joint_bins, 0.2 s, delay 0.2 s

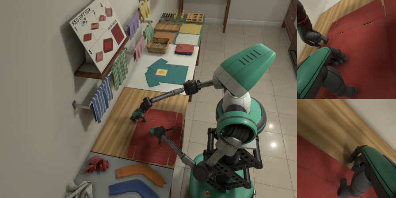R joints 69 8 -65 49 37 -64 41, 664 -52 6, -14 -1 -99, 99 -1 -14, 28, tips 17 17 107, 16 76 107, 6 44 74, -10 40 66, -21 39 60. L joints 32 28 -32 100 52 -72 -25, 494 74 17, 1 0 -100, -51 86 -1, 74, tips 15 -2 124, 21 -90 125, 4 -92 125, -12 -92 122, -28 -93 108. Torso joints 253. Base. Camera 262 1020 1303, 21 -70 -68, -97 -23 -6

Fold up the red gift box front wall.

127 129 128 129 127 129 129 74 128 128 128 128 128 128 128 128 128 128 128 128 128 128 128 128 128 128 129 128 128 128 206 128 128 128 128 128 128 128 128 128 128 128 128 128 128 128 128 128 128 128
